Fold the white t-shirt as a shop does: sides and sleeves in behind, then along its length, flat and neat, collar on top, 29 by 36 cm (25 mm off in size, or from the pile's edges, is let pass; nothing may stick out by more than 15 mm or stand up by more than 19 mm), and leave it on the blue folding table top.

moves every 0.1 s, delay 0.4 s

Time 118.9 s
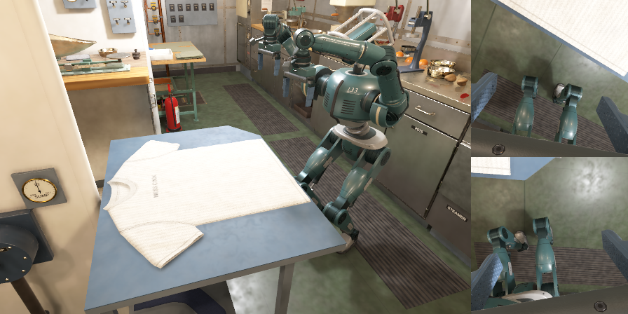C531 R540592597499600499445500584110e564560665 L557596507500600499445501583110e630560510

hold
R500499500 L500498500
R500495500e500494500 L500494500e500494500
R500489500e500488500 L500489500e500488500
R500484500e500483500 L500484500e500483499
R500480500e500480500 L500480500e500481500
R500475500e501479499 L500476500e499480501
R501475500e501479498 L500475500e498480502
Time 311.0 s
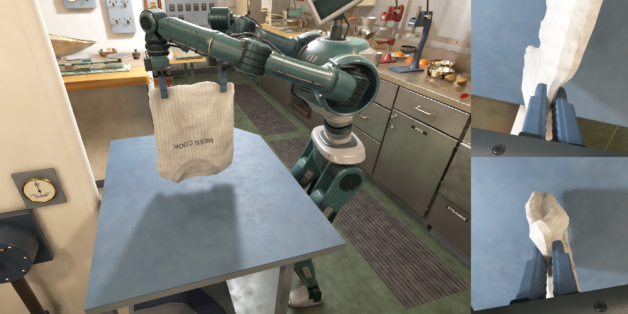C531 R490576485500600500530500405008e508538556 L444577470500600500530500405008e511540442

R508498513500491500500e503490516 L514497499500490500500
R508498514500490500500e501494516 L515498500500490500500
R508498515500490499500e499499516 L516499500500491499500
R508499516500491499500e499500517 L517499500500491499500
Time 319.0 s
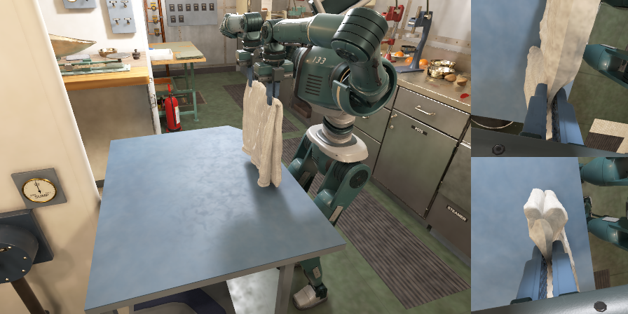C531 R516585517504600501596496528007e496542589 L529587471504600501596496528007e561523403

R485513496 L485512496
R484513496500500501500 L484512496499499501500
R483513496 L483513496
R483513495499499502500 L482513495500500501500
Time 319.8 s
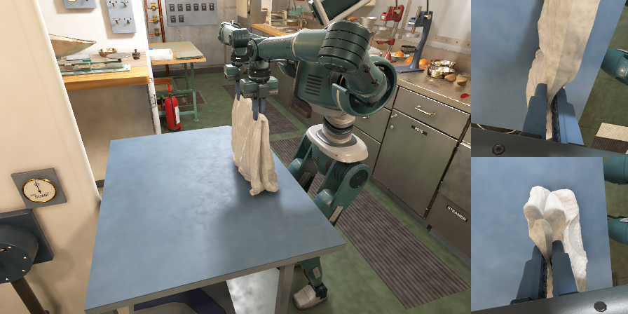C531 R503597513502600501596498528007e493549587 L517599467502600500596498528007e554529403

R486513496499500501500 L486513497500500501500
R487512496e499503498 L486513497
R487512496500499501500 L487512496499499501500
R487513496500499502500 L487512496
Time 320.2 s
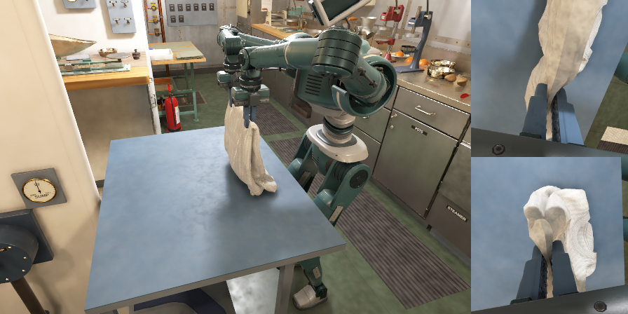C531 R496603511500600501596499528007e492553586 L510605465500600500596499528007e551532404

R487513497 L486512497500500501500
R487512497 L486512496500500502500
R486512496499500501500 L487512496
R487513496 L487512496
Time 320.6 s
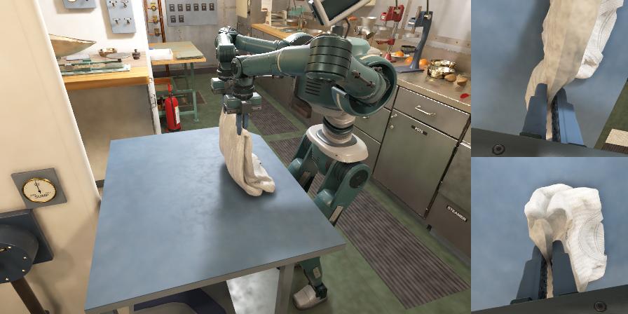C531 R491609509499600500596501528007e492555585 L504610463499600499596501528007e547535405

R487512496 L486512497500499501500
R486512496500500501500 L486513497
R486512496500500502500 L486513496500500501500
R487512496499499502500 L486512496500500501500
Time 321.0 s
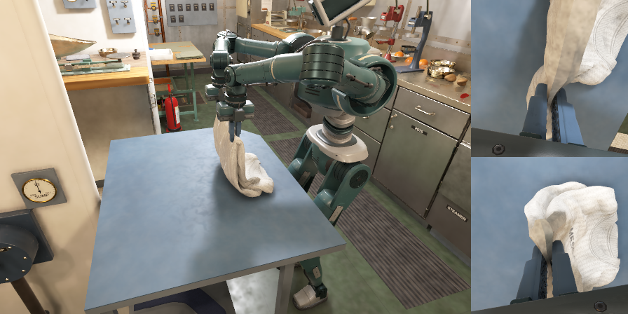C531 R485615508498600499596502528007e491558583 L498616461498600499596503528007e545539406

R486513497 L486512496
R486513497 L486512496499499502500
R486512496500500501500 L486512496
R487512496500500502500 L486512497500500501500
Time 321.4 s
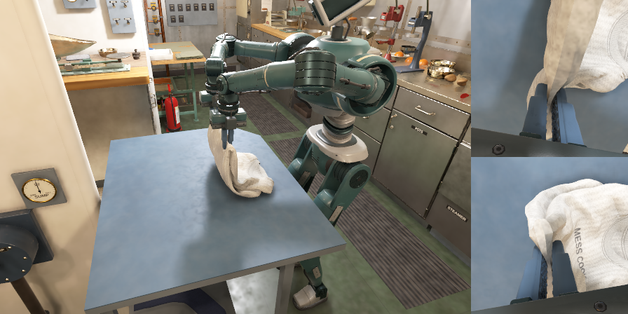C531 R478620506496600499596504528007e490561581 L492622460496600499596504528007e542543407

R486512496 L486511496500500501500
R486511496 L486512496e495504505
R486512496499499501500 L486512496e494505506
R486512496499499502500 L486512497500500501500
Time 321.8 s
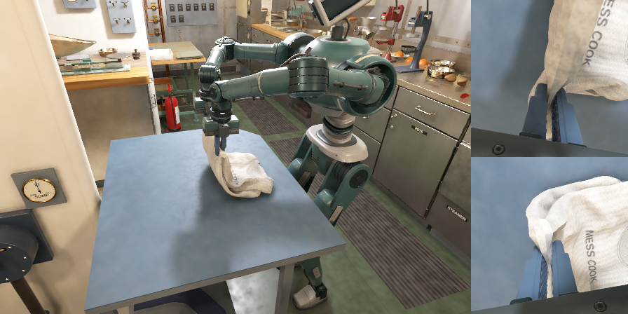C531 R472626504495600499596505528007e489564578 L485627458495600498596506528007e539546409

R486512496 L486512496500500502500
R486512496500500501500 L486511496
R486511496500500502500 L486511496499499501500
R486511496 L485511496499499502500
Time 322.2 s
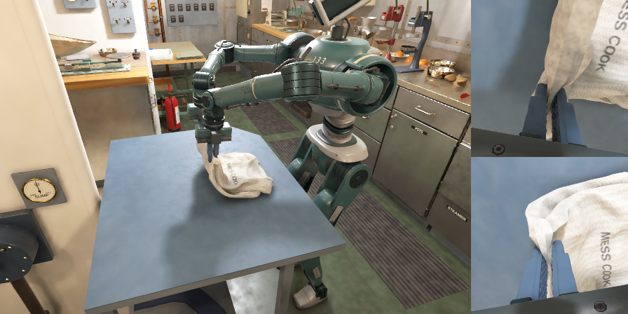C531 R466631502493600498596507528007e489566575 L479633456494600498596506527007e536550412

R486511496499500501500 L486512496
R485511496499500501500 L486511496
R485511496499500502500 L485511496500500501500
R485511496 L485511496500500502500
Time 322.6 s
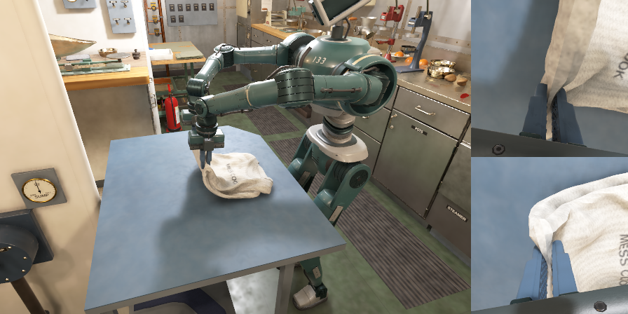C531 R460636501492600498596508528007e489569572 L473638454492600497596509528007e533554414

R485511496500499502500 L485511496
R486511496 L485511496500499502500
R486511496499500502500 L485511496
R485511496 L485511496499500501500
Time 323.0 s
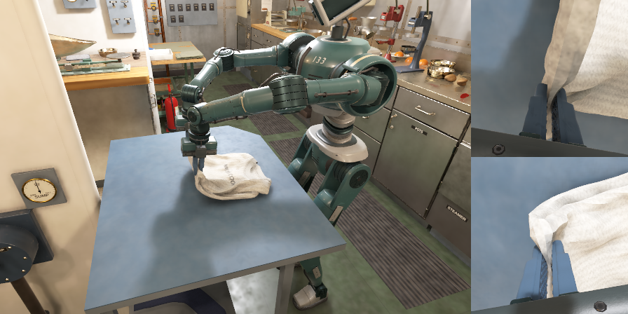C531 R453641499490599497596510527007e489573568 L466643452490599497596510527007e531559417

R485511496 L485511496499500502500
R485511495500499502500 L486511496
R485511495 L485511496
R485511496500500502500 L485512496500499501500
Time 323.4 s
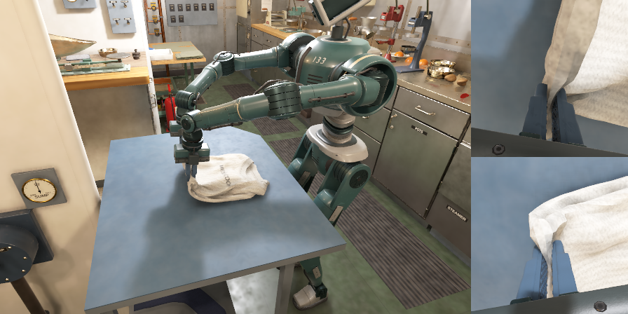C531 R447646497488599496595512528007e489576563 L460648450489599497595512527007e528564421

R486512496499500502500 L486512496500499502500
R486512496 L486511496
R485511496499500502500 L486512496499500502500
R485512496499500503500 L486512496499500502500
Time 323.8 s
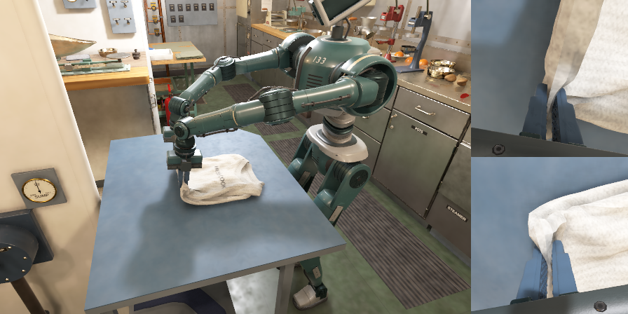C531 R440651495487599496595514528007e490579556 L453653449487599496595514528007e526570426

R486512496 L485512496499500503500
R487510496500500502500 L487511496
R489509497500500503500 L489510497500499502500
R491508497 L491508498500499502500
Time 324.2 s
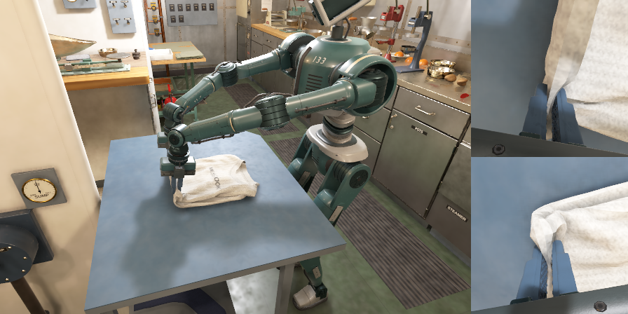C531 R434657493484599495595516528007e492583549 L447658447485599496595516527007e524577433

R494506498 L494506499
R497504499 L497504499499500501500
hold
hold
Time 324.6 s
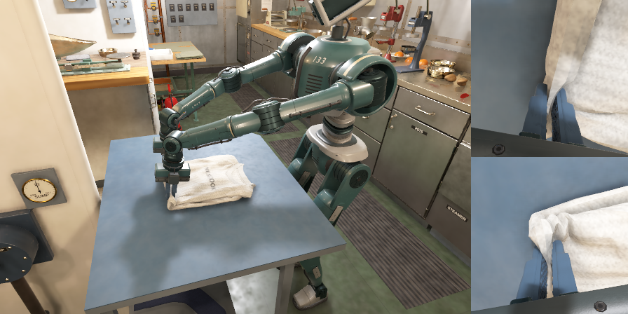C531 R429661492482598495594519527007e496586539 L442662446482598495594519528007e523584442

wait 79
R499501500 L499501500
R501498501 L501498501
R504495502 L504494501
R508490503 L508489502501500499500
R511485504500500499500 L511484503
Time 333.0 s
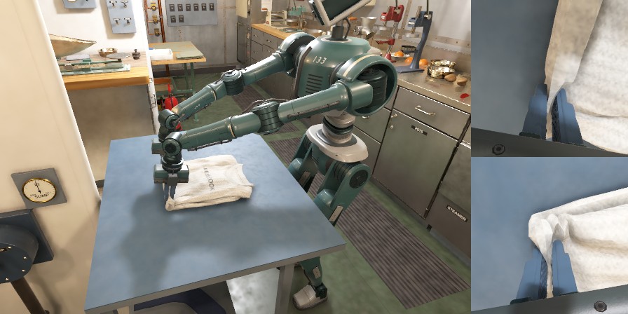C531 R428661491482598495594519527007e497587536 L441662445481598494594520527007e523585444

R514480505500500498500 L514480503501500499500
R516478506500500498500 L516478504501500498500
R517478506500500498500 L517478505
R517479506 L518478505500500498500
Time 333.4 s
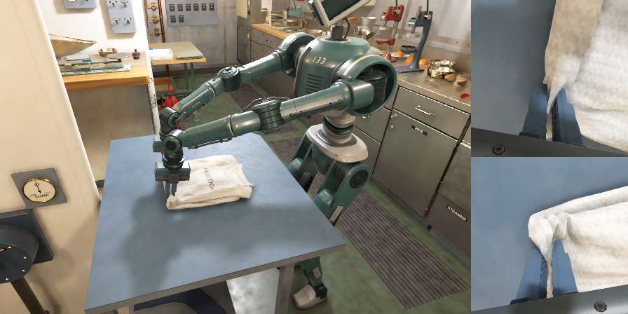C531 R431658492482598495594519527007e493583547 L444659446482598495594519527007e524578434

R517479505500500498500 L518479504
R518479505 L517479504501499498500
R518480505501499498500 L517480504
R517480505 L518480505500500499500
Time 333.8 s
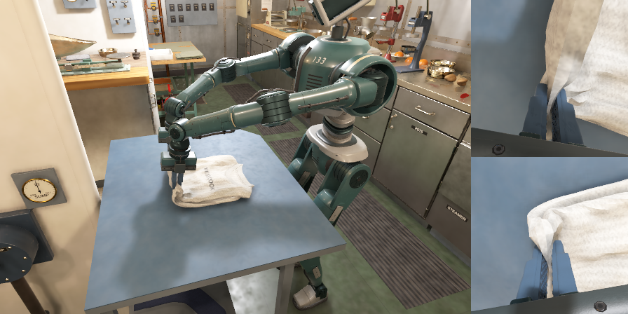C531 R438648495484599495595517527007e489577558 L451650448484599496595516527007e526567425

R518480505 L518480505500500498500
R519480506500500498500 L518479505
R519480505 L519479505501500499500
R519480505501500498500e501485510 L519480505501500499500e509482491
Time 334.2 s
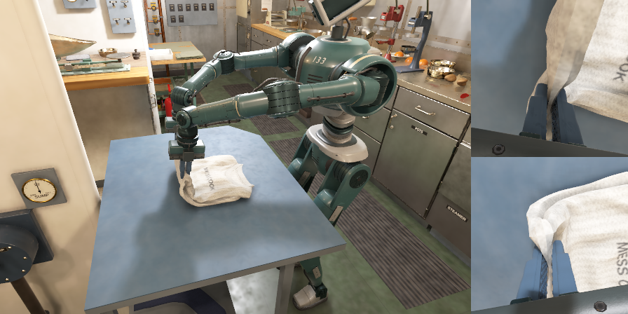C531 R446639497486599496595514528007e488571565 L459641450486599496595514528007e530559418

R518480505 L518480505500500498500e508482494
R518481505501500498500 L518480505500500498500e508484494
R519481505 L519480505501500498500
R519480505 L519481505
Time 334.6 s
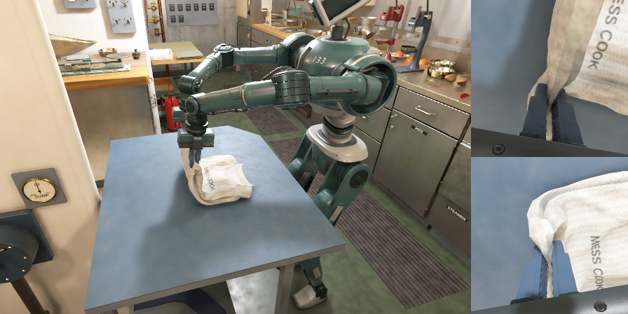C531 R454630500488599496595512528007e488566572 L467631452488599497595512528007e534551414

R518480505500500498500 L519480505500500498500
R518480505 L518480505
R518480505501500498500 L518480505500500498500
R519480505 L519480505501500498500
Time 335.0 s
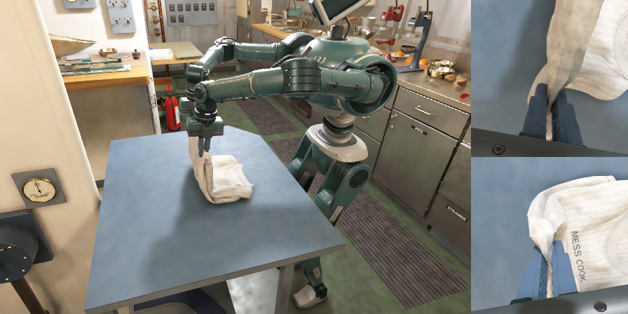C531 R462621502490599497596510528007e489560576 L476622455491600498596510528007e538544411

R519480505501499498500 L519479505
R518480505 L518479505501500498500
R518480505501500498500 L518480505
R518480505 L519481505500500498500
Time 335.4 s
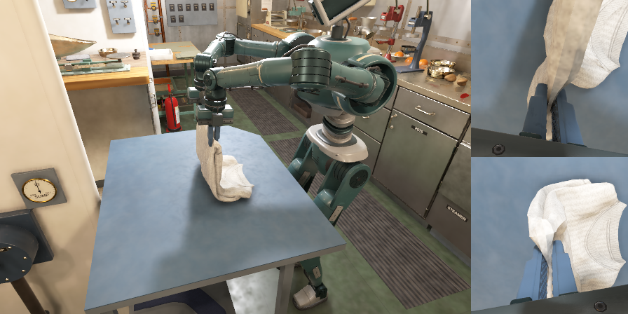C531 R470612504492600497596508527007e490556580 L484614457493600498596507528007e542539408

R518480505500500498500 L519480504
R519479506500500498500 L519479505500499498500
R519480505501500498500 L518480505
R519481505 L519480505501500498500
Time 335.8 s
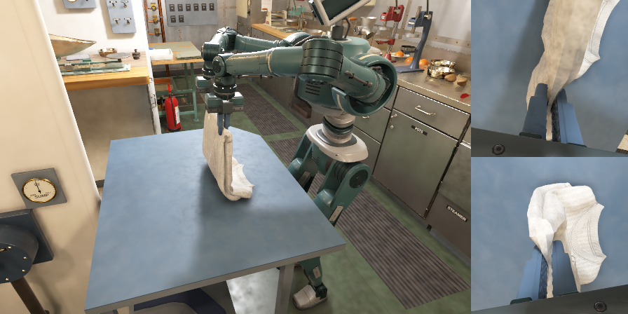C531 R479603507495600498596506528007e491552582 L492604460495600499596505528007e546534406

R519481505501499498500 L519481504
R519480506 L519481505500500498500
R519481505500500499500 L519481505
R519481505500500499500 L520481505e512488499
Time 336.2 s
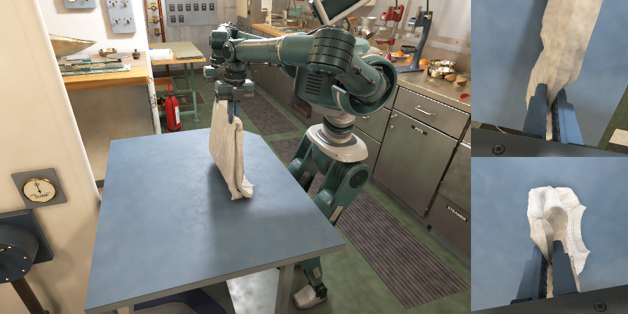C531 R487594509497600499596503528007e493548584 L500595462497600499596503528007e551530405

R519481505 L520481505501500499500e512489499
R519482506 L519482505e511491499
R518484505 L518484505
R515486504 L515486504
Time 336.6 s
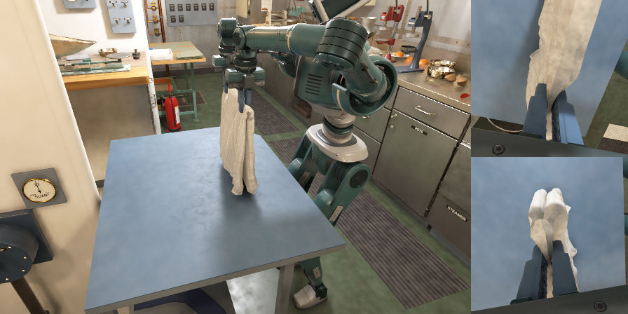C531 R496586512498600499596502528007e494543586 L509587464499600500596501528007e556525405

R512490503 L512490503
R508493502 L508493502
Re503494501 L504496501
R501499501 L501499500
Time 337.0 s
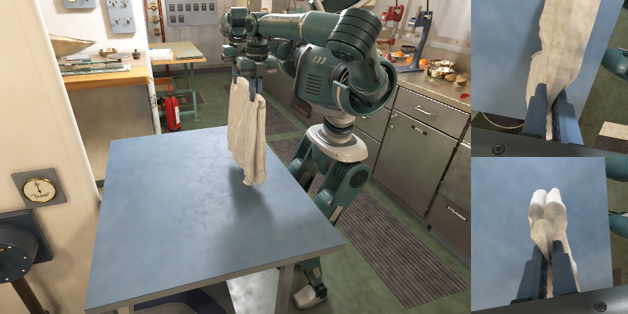C531 R504578514499600499596501528007e496539587 L517579467499600500596500528007e560522404

hold
R500500500
B499500500
B493500500
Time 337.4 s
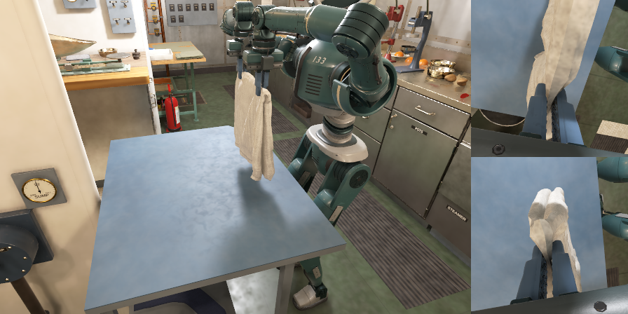C531 R507576515499600499596501528007e497537588 L520576468500600500596500528007e561521404

B482500500
R502499501500500500500 B468500501
B456500502
B447499502
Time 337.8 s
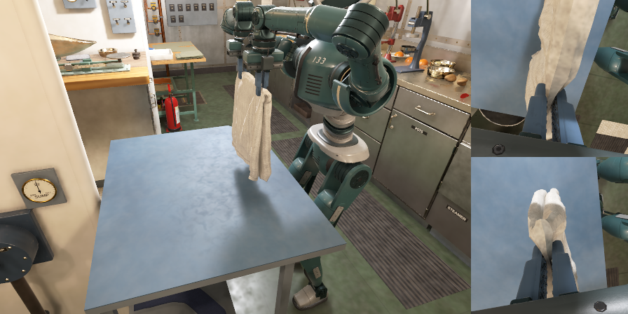C531 R507576515499600499596501528007e498537588 L520577467500600501596500528007e563521404

B442499501
B440500501
B439500502
B443499502
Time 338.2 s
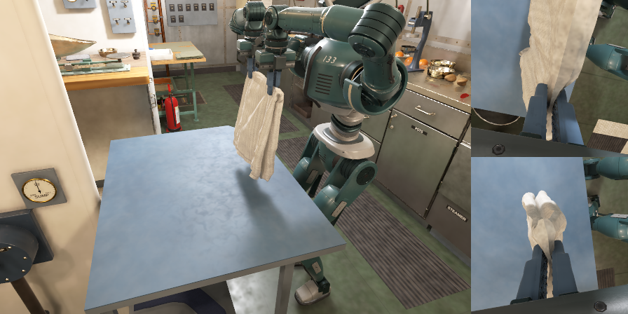C531 R522576519499600499596501528007e515537593 L535577472500600501596500528007e580521409

B449499502
B458500501
B470500501
B482500500
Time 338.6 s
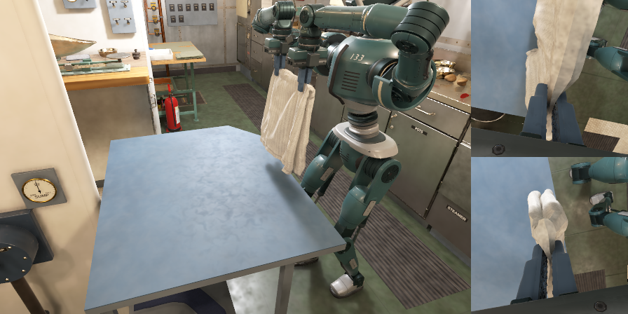C531 R548575526499600499596501529007e541537600 L561576479500600500596500529007e606521417

hold
hold
hold
hold
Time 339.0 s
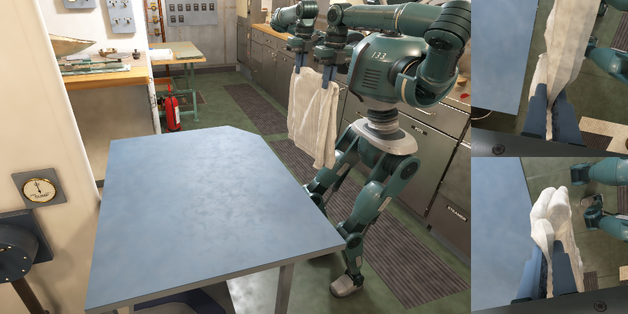C531 R565575531499600499596501529007e554537604 L578576484499600500596501529007e621521421

hold
hold
hold
hold
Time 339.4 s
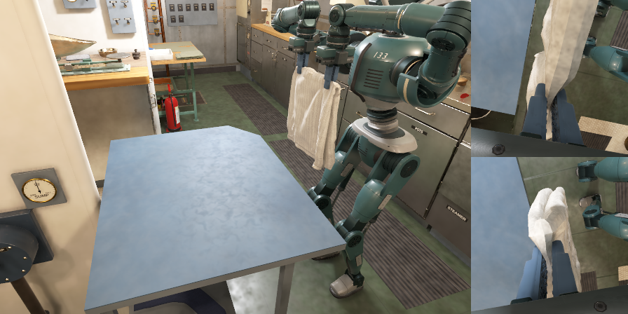C531 R564576531499600499596501529007e554537604 L578577484500600501596500529007e620521421

hold
hold
hold
hold
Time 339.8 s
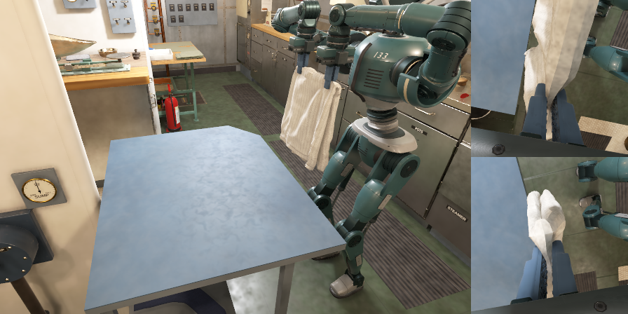C531 R564576531499600499596501529007e554537604 L578577484500600500596500529007e620521421

hold
hold
hold
hold
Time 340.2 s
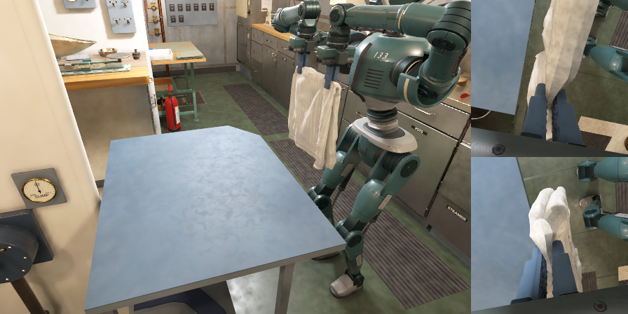C531 R565576531499600499596501529007e554537604 L578577484500600500596500529007e620521421

hold
hold
hold
hold
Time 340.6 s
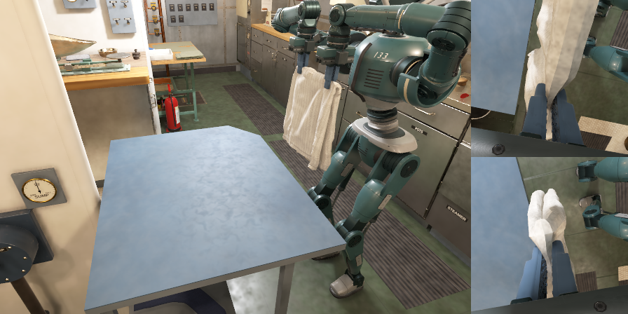C531 R565576531499600499596501529007e554537604 L578577484500600500596500529007e620521421

hold
hold
hold
hold
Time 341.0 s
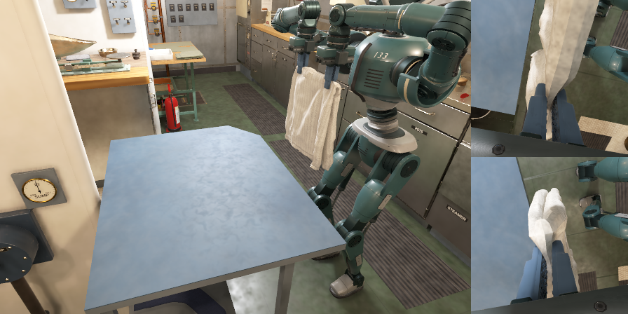C531 R565576531499600499596501529007e554537604 L578576484500600500596500529007e620521421

hold
hold
hold
hold
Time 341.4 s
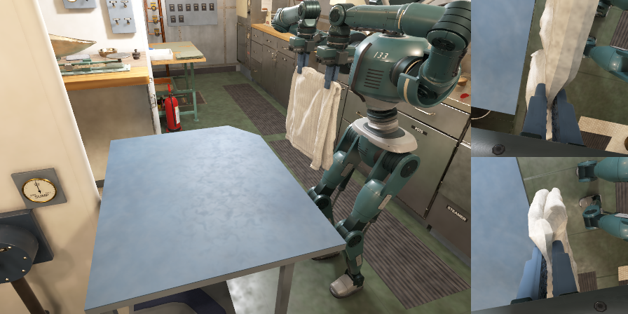C531 R565576531499600499596501529007e554537604 L578577484500600500596500529007e620521421

hold
hold
hold
hold
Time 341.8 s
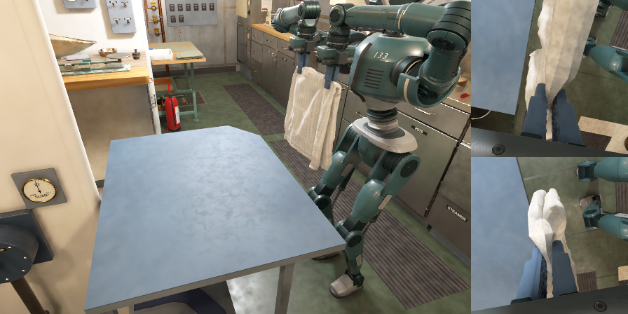C531 R565576531499600499596501529007e554537604 L578577484500600500596500529007e620521421

hold
R500504500 L500504500
R500508500 L500508500
R499512500 L499513500
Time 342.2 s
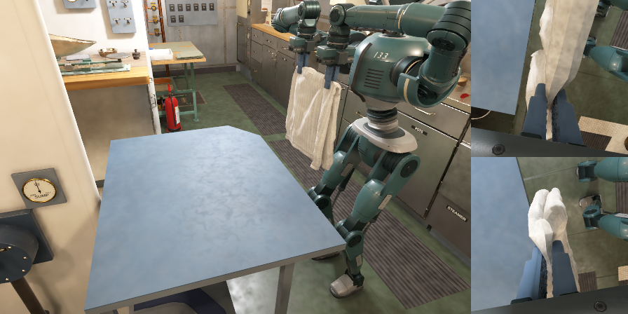C531 R565576531499600499596501529007e554537604 L578576484500600500596500529007e620521421

R499516500 L499517500
R499520500 L499520500
R499523500 L499522500
R499524499 L498524500
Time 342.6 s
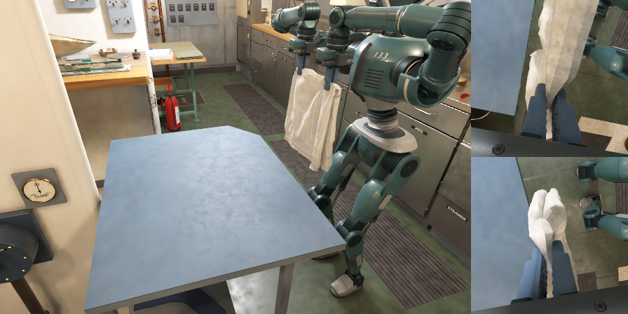C531 R565578531499600499596501529007e554539604 L578579484500600500596500529007e620522421

R499524499500500499500 L498524500
R499523499 L499524499
R499523500500500500500 L499524500500500500500
R499523500 L499523500
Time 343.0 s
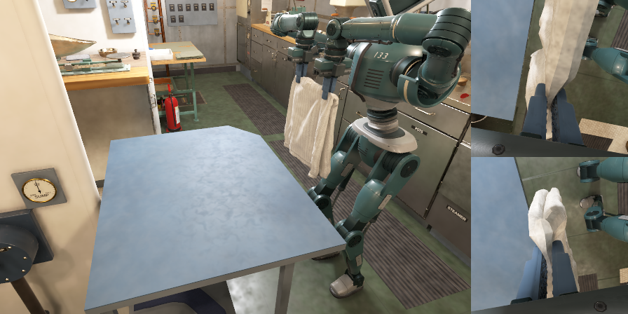C531 R564587531499600499596501529007e552544605 L578588484500600500596500529007e617525420

R499523500e498509500 L498523500
R500521500e499506499 L498521500500500500500
R500518500500501500500 L499519500
R499513500 L500514500
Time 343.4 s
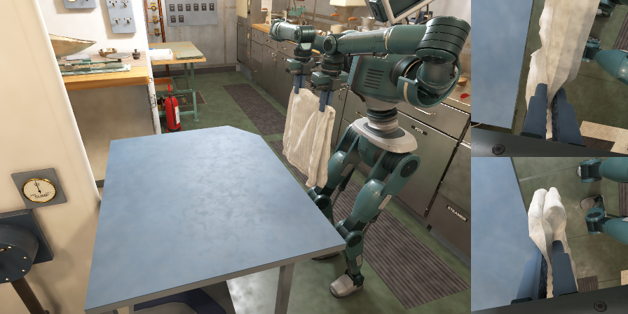C531 R563598531500600500596500529007e551549605 L577599484500600500596500528007e613529420

R499509500 L500509500
R500505500 L500504500
hold
hold
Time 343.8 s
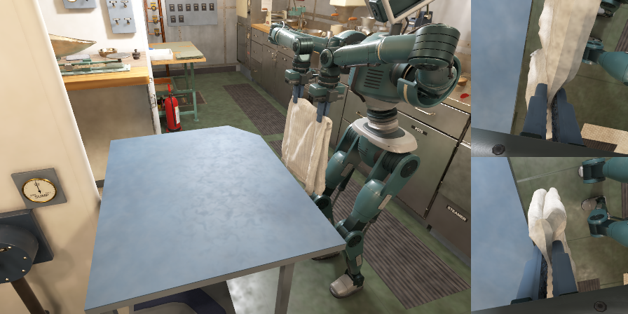C531 R563607531500600500596501528007e550552605 L576609484500600500596500528007e611532420

hold
B504500500
B513500499
B525500499
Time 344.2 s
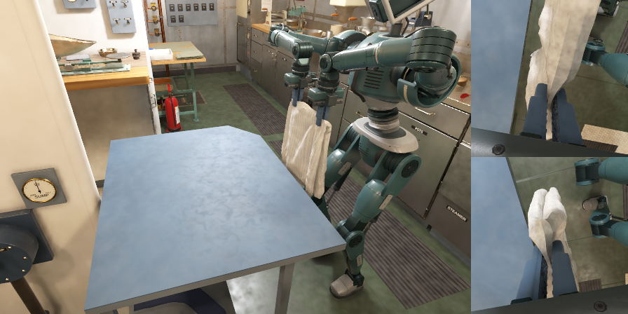C531 R563609531500600500596501528007e550553605 L577610484500600500596500528007e610533420

L497501499500500499500 B537500499
B548500498
B556500497
B560500497
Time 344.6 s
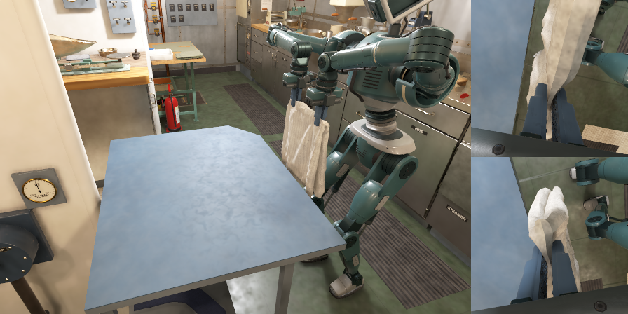C531 R558609529499600499596501527007e545553603 L572610483499600500596501528007e605533418

L500500500 B560501498
B558501498
B554500498
B547500498
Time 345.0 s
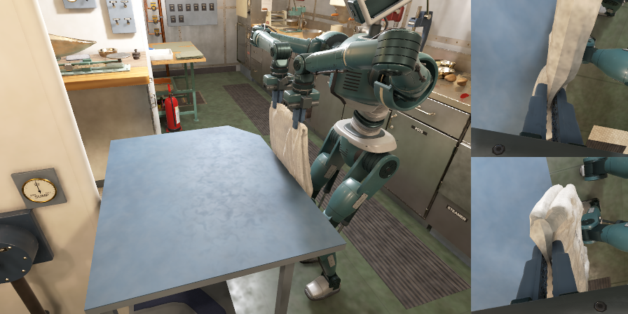C531 R535609523499600500596501527007e522553597 L548610476500600500596500527007e581533412

B537500498
B524500499
B511500500
hold
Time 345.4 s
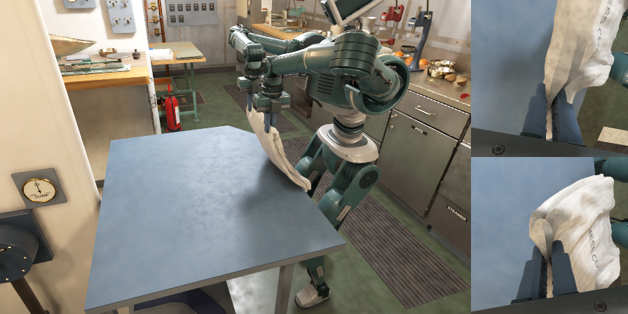C531 R511609517500600500597500526007e500553591 L524610470500600500596500526007e557533405

hold
hold
hold
hold
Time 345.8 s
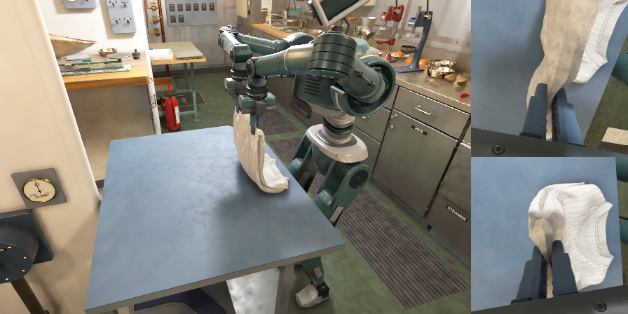C531 R505609515500600500597500526007e493553589 L518610468500600500596500526007e550533404

hold
hold
hold
hold
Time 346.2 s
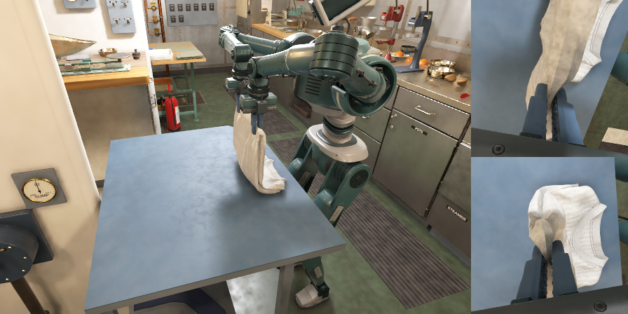C531 R505609515499600500597501526007e494553589 L518610468500600500596500526007e551533404

hold
hold
hold
hold
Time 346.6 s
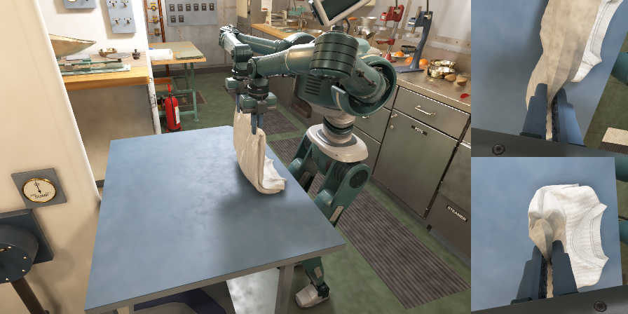C531 R505609515499600500597501526007e493553589 L518610468500600500596500526007e550533404

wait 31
R498501499 L498501499
R495503499 L495503499
R492505498 L492504498
R489506497 L491505497
R488507496500499501500 L489507497500499501500
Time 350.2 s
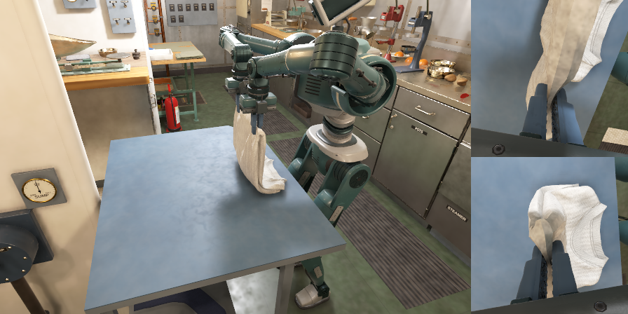C531 R505609515499600500597501526007e493553589 L518610468500600500596500526007e550533404

R487507496 L487508496
R486508496 L486508496
R485509496 L486508496
R485509496 L486508497
